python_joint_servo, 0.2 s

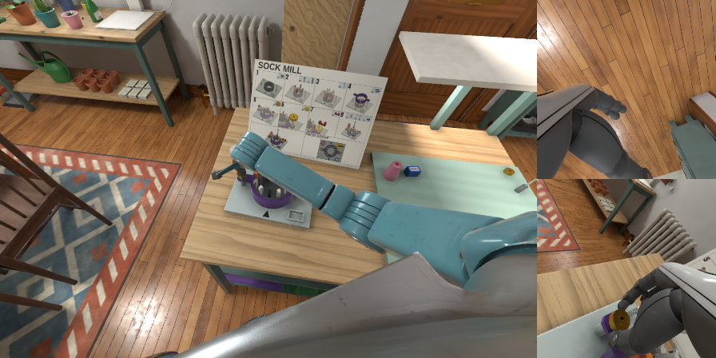R joints 35 9 -40 81 2 -72 43, 553 -102 858, -1 1 -100, 100 -6 -1, 18, tips 12 23 125, 20 67 126, 6 45 69. L joints -44 15 -2 64 2 -54 1, -259 381 640, -95 20 -25, -27 -9 96, 96, tips 15 12 123, 21 -106 124, 4 -106 125. Torso joints 380. Base. Head -21 54. Camera 113 -26 1427, 55 -21 -81, -36 -93 0
right.servo_j([0.617, 0.164, -0.698, 1.407, 0.043, -1.250, 0.751])
right.gripper.move(0.018)
right.move_thumb(0.012, 0.023, 0.125)
right.move_index(0.020, 0.067, 0.126)
right.move_middle(0.006, 0.045, 0.069)
left.servo_j([-0.766, 0.263, -0.040, 1.124, 0.040, -0.942, 0.013])
left.gripper.move(0.096)
left.move_thumb(0.015, 0.012, 0.123)
left.move_index(0.021, -0.106, 0.124)
left.move_middle(0.004, -0.106, 0.125)
torso.move(0.380)
base.move(0.000, 0.000, 0.000)
head.move(-0.364, 0.942)

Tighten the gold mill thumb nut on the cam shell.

right.gripper.move(0.009)
right.move_thumb(-0.002, 0.030, 0.124)
right.move_index(0.032, 0.060, 0.125)
right.move_middle(0.006, 0.045, 0.068)
